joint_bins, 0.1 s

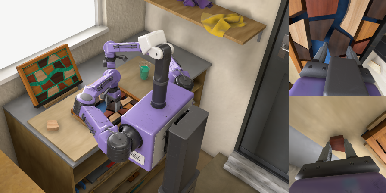R joints 103 36 48 55 -37 -82 -15, 634 -370 44, 0 0 -100, -74 67 0, 40. L joints 93 -13 74 66 -51 -92 9, 440 -158 47, -3 0 -100, -100 9 3, 63. Torso joints 756. Base. Camera -550 1019 1457, 42 -63 -65, -81 -59 5

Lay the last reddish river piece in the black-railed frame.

134 129 127 130 131 123 131 102 127 127 129 124 133 125 126 170 128 128 128 128
